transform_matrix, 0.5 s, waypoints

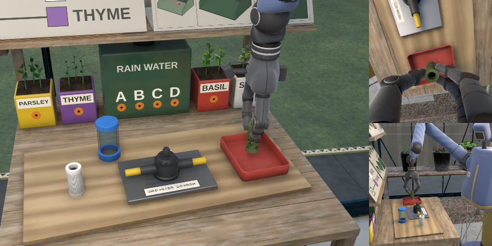R 643 -106 112, 0 0 -100, 92 -39 0, 19, tips 0 -21 176, 15 20 177, -15 22 178. Camera -59 382 648, 77 -34 -54, -39 -92 3
matrix: 0.393 0.920 -0.002 0.643 0.920 -0.393 0.002 -0.106 0.001 -0.003 -1.000 0.112; gripper: 0.019; thumb: 0.000 -0.021 0.176; index: 0.015 0.020 0.177; middle: -0.015 0.022 0.178

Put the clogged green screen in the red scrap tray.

matrix: 0.393 0.920 -0.001 0.643 0.920 -0.393 0.003 -0.106 0.002 -0.002 -1.000 0.080; gripper: 0.004; thumb: 0.000 -0.004 0.169; index: 0.015 0.006 0.172; middle: -0.015 0.006 0.172
